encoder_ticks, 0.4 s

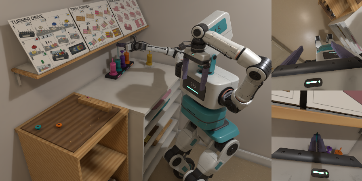R joints 89 125 -77 104 25 -48 -113, 267 -859 262, 42 -90 -14, -90 -43 0, 6. L joints 162 29 -107 91 -27 110 -117, 275 134 351, 0 0 -100, 0 -100 0, 128. Torso joints 244. Base. Camera 1007 942 876, -40 -78 -48, -89 45 0
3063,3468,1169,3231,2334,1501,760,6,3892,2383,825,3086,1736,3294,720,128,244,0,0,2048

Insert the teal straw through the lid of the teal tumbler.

3075,3464,1114,3219,2284,1526,808,0,3892,2383,825,3086,1736,3294,720,128,244,0,0,2048
